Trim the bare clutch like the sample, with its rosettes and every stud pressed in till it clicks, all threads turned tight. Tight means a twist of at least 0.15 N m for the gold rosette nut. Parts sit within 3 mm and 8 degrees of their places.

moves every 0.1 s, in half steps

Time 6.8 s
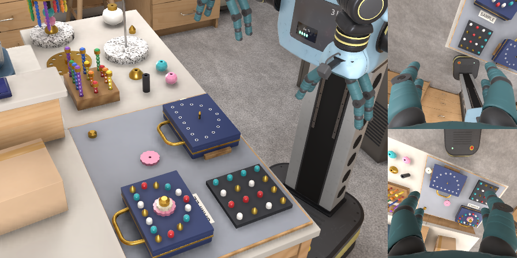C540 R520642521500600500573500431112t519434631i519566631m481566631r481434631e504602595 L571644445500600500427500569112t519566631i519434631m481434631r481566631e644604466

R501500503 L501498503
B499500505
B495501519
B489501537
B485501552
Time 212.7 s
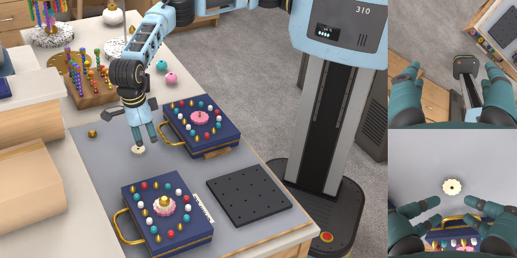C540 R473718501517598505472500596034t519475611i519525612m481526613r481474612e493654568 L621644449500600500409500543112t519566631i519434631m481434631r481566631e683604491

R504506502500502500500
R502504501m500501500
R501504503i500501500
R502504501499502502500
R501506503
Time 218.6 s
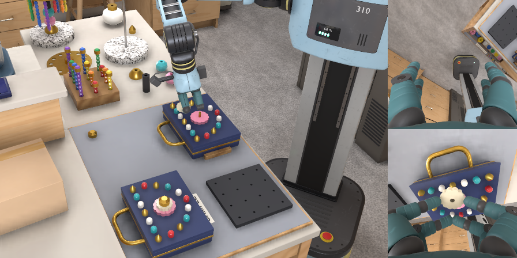C540 R505703517516599503480501598032t519476609i519524609m481506608r481494608e489648591 L621644449500600500409500543112t519566631i519434631m481434631r481566631e683604491

R584520543501504498500
R557532529501502498500
R532532517
R516522508
hold
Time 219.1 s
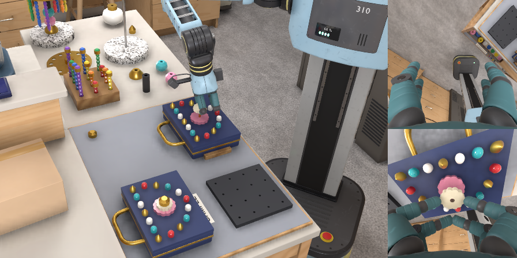C540 R514708522517599503481500598032t519476609i519524609m481506608r481494608e489650595 L621644449500600500409500543112t519566631i519434631m481434631r481566631e683604491

R504502502501500498500
hold
hold
R500500500
R499504497
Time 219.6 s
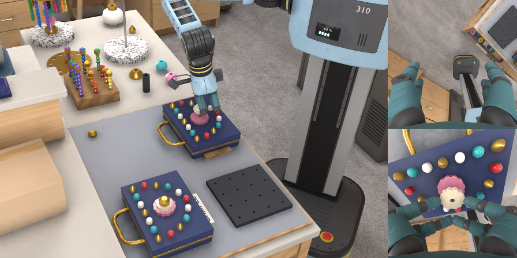C540 R514709522517598504481500598032t519476609i519524609m481506608r481494608e489650595 L621644449500600500409500543112t519566631i519434631m481434631r481566631e683604491

hold
R500506500
R502506501
R502508501
R502512501
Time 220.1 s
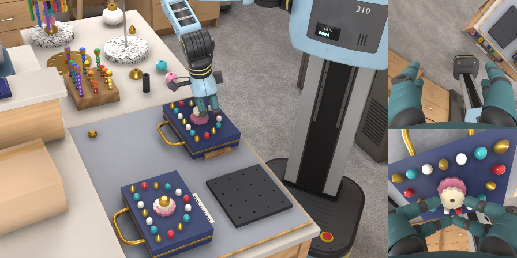C540 R514710521517598504481500598032t519476609i519524609m481506608r481494608e489650594 L621644449500600500409500543112t519566631i519434631m481434631r481566631e683604491

R502518501
R501520503
R501518503499498502500
hold
hold
